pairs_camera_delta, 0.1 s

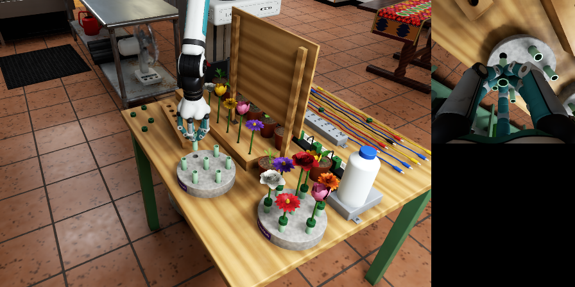R -70 -28 1085, -1 78 62, 43 56 -71, 13, tips 0 -13 148, 13 -5 146, 8 12 148, -9 12 147, -14 -5 147. Base. Camera 1578, 1 -79 -61

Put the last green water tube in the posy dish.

position x=+1 y=+3 z=-1 rotation rx=-0.4 ry=+0.0 rz=-0.1 grip=-13 thumb thumb_x=+0 thumb_y=+11 thumb_z=-6 index index_x=-11 index_y=+3 index_z=-6 middle middle_x=-8 middle_y=-13 middle_z=-8 ring ring_x=+8 ring_y=-12 ring_z=-8 little little_x=+11 little_y=+5 little_z=-6 | base forward=+0 left=+0 turn_left=+0.0
